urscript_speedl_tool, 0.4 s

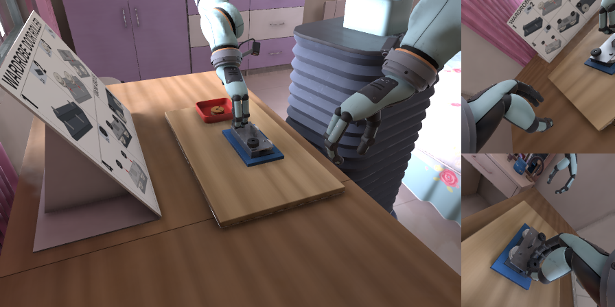R 14 332 627, 0 100 1, 22 1 -98, 15, tips 13 24 104, 21 51 105, 5 53 105. L 173 262 398, 0 100 0, 93 0 37, 33, tips 13 -16 105, 20 -62 105, 5 -62 105. Base. Camera 392, 0 55 83, 100 0 0

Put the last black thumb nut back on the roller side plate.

speedl(in_tool([-0.002, 0.001, -0.001, 0.01, -0.01, 1.98]), a=5) # right
rq_move(252) # right
set_thumb([0.000, 0.000, 0.000]) # right
set_index([-0.001, -0.002, 0.000]) # right
set_middle([0.000, -0.003, 0.000]) # right
speedl(in_tool([0.000, 0.000, 0.000, 0.00, 0.00, 0.00]), a=5) # left
rq_move(149) # left
set_thumb([0.000, 0.000, 0.000]) # left
set_index([0.000, 0.000, 0.000]) # left
set_middle([0.000, 0.000, 0.000]) # left
set_base([0.000, 0.000, 0.000])
